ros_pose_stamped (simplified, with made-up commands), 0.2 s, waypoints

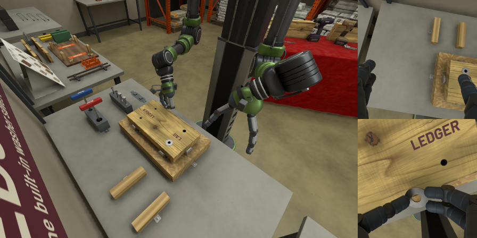R 433 -48 952, 9 -4 -100, -30 -95 1, 20, tips 0 -19 129, 12 18 130, -12 19 131. L 509 328 1132, 47 4 -88, 9 -100 0, 126, tips 0 75 145, 12 -73 147, -12 -74 147. Base. Camera 834 429 1525, -49 -47 -73, -71 71 2
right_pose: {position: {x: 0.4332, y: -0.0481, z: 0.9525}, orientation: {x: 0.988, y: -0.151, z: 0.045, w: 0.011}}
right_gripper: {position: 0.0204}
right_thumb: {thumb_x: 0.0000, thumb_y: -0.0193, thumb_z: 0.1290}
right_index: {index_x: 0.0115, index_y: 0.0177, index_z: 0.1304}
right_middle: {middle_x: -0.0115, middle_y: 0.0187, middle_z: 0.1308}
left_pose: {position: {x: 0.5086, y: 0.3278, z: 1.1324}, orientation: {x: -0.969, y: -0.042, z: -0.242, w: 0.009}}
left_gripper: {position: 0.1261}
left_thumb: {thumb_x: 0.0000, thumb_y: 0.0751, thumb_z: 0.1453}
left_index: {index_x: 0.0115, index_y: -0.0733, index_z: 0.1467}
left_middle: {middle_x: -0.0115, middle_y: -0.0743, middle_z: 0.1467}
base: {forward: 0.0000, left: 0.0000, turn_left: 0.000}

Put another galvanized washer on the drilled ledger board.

right_pose: {position: {x: 0.4458, y: 0.0276, z: 0.9528}, orientation: {x: 0.987, y: -0.159, z: 0.026, w: 0.006}}
right_gripper: {position: 0.0056}
right_thumb: {thumb_x: 0.0000, thumb_y: -0.0153, thumb_z: 0.1269}
right_index: {index_x: 0.0115, index_y: 0.0159, index_z: 0.1302}
right_middle: {middle_x: -0.0115, middle_y: 0.0148, middle_z: 0.1296}
left_pose: {position: {x: 0.5085, y: 0.3279, z: 1.1323}, orientation: {x: -0.969, y: -0.042, z: -0.243, w: 0.009}}
left_thumb: {thumb_x: 0.0000, thumb_y: 0.0755, thumb_z: 0.1452}
left_index: {index_x: 0.0115, index_y: -0.0737, index_z: 0.1462}
left_middle: {middle_x: -0.0115, middle_y: -0.0742, middle_z: 0.1468}
